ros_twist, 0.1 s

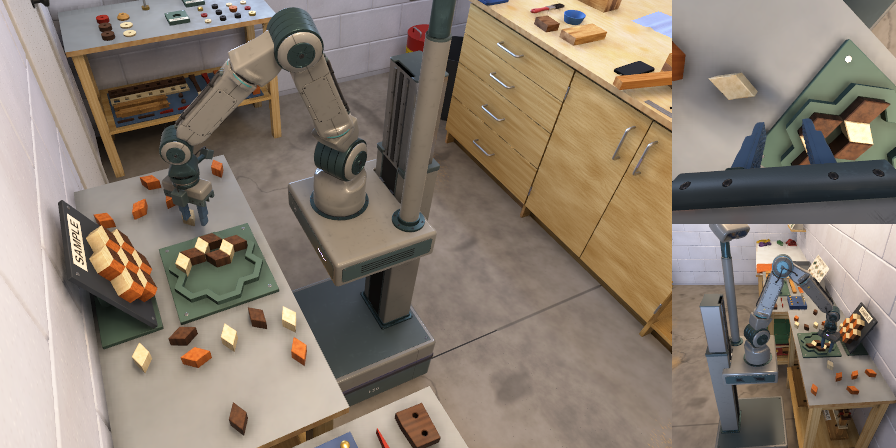R 453 -20 78, 0 0 -100, -68 73 1, 42. Base. Camera 532 964 993, -31 -64 -71, -91 42 2

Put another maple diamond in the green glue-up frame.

twist: {linear: {x: 0.022, y: -0.104, z: 0.002}, angular: {x: 0.00, y: 0.00, z: 0.65}}
gripper: {position: 0.042}
cmd_vel: {linear: {x: 0.000, y: 0.000}, angular: {z: 0.00}}
